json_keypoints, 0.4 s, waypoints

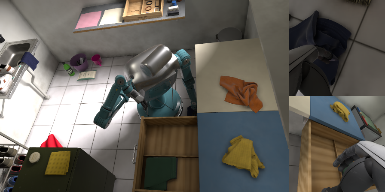R 398 -211 941, 0 0 -100, 95 30 0, 51, tips 15 14 125, 21 79 125, 4 80 125. L 275 225 108, 36 -63 -69, 36 -59 73, 96, tips 15 26 115, 21 -116 118, 4 -118 119. Base. Camera 1235 -319 2121, -60 10 -79, 46 85 -24
{"right": {"points": [397.9, -211.0, 1060.7, 364.5, -222.1, 940.6, 431.9, -200.8, 940.7], "thumb": [15.2, 13.9, 124.6], "index": [21.3, 79.4, 125.5], "middle": [3.7, 79.7, 125.4]}, "left": {"points": [231.8, 300.4, 190.8, 296.2, 191.0, 150.2, 254.1, 258.9, 66.1], "thumb": [15.0, 26.5, 114.6], "index": [21.1, -116.4, 117.7], "middle": [3.9, -117.5, 118.5]}, "base": [0.0, 0.0, 0.000]}

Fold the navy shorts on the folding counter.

{"right": {"points": [398.1, -210.9, 1060.4, 364.8, -222.0, 940.4, 432.1, -200.7, 940.5], "thumb": [14.9, 14.4, 124.6], "index": [21.3, 79.0, 125.5]}, "left": {"points": [229.0, 303.2, 191.6, 296.0, 195.2, 151.3, 252.6, 262.1, 67.0], "thumb": [14.9, 20.9, 117.9], "index": [21.0, -110.1, 122.2], "middle": [3.9, -110.7, 122.7]}, "base": [0.1, -0.2, 0.000]}
